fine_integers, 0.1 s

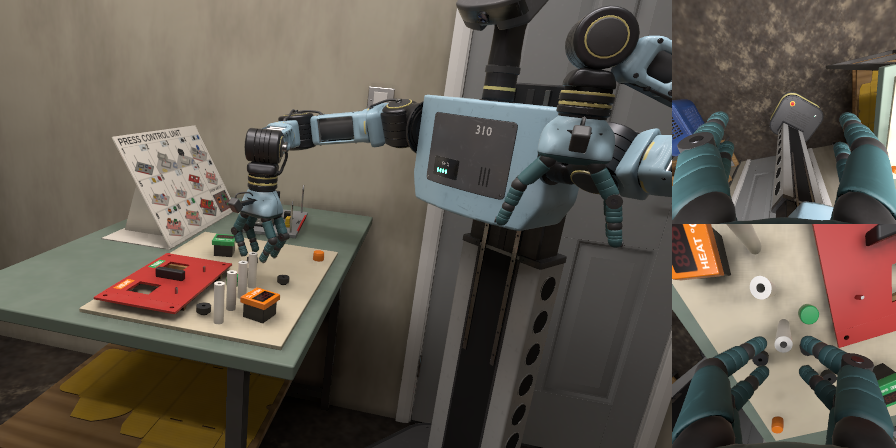R 433 -245 885, 0 0 -100, 39 -92 0, 34, tips 18 -25 131, 19 25 131, -19 25 131, -19 -25 131. L 301 301 1091, 0 0 -100, 48 -88 0, 112, tips 19 66 131, 19 -66 131, -19 -66 131, -19 66 131. Base. Camera 896 601 1237, -59 -76 -28, -80 59 9
43292,-24494,88457,-30776,-6229,-56,3422,1848,-2525,13098,1857,2517,13141,-1857,2496,13131,-1857,-2501,13110,30130,30054,109132,30425,7706,-26,11170,1857,6608,13105,1857,-6609,13104,-1857,-6609,13104,-1857,6611,13103,0,0,0

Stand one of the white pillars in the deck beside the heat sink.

43241,-24541,87958,-30768,-6227,-102,3432,1848,-2488,13172,1857,2486,13174,-1857,2532,13137,-1857,-2470,13138,30138,30066,109122,30425,7707,-23,11170,1857,6610,13104,1857,-6609,13104,-1857,-6609,13104,-1857,6614,13101,0,0,-1
